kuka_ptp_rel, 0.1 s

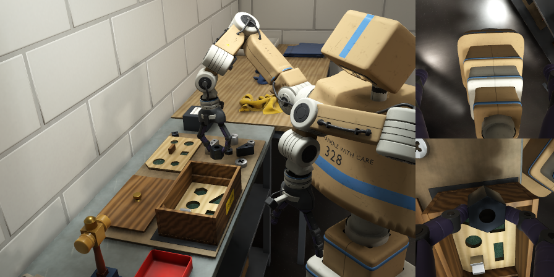R joints 3 127 8 129 -67 37 20, 253 -422 160, -4 8 -100, -48 87 9, 33, tips 0 -23 145, 0 26 146. L joints 124 -3 -99 92 -78 30 -84, 345 35 147, 0 0 -100, 0 -100 0, 126, tips 0 75 146, 0 -74 147. Torso joints 408. Camera 925 590 815, -48 -75 -45, -83 56 -6

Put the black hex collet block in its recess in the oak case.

R: PTP_REL {A1 -1.67, A2 1.17, A3 0.94, A4 -1.04, A5 0.78, A6 0.41, A7 -3.80}
R: GRIP(17.9)
